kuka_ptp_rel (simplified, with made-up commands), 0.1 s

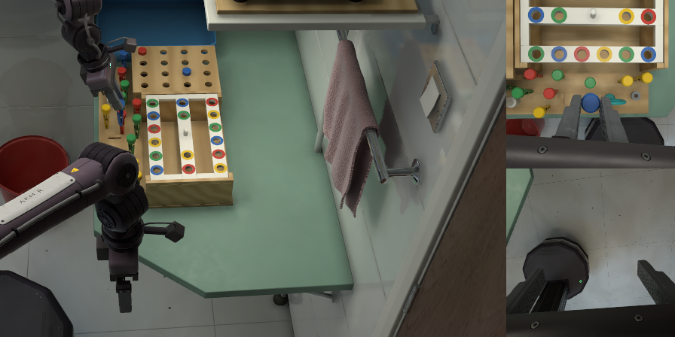R joints 139 61 -133 117 -82 20 138, 419 -308 1064, 1 0 -100, 0 -100 0, 110. L joints 101 73 -112 135 -68 -22 144, 399 250 949, 34 -2 -94, -6 -100 0, 21. Torso joints 760. Base. Camera 446 -1114 2317, 14 64 -76, 99 -10 9

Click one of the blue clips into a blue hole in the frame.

R: PTP_REL {A1 0.10, A2 0.09, A3 0.03, A4 0.18, A5 -0.07, A6 -0.02, A7 0.09}
L: PTP_REL {A1 -0.75, A2 -4.51, A3 0.92, A4 -2.25, A5 0.15, A6 0.41, A7 1.33}
L: GRIP(0.0)
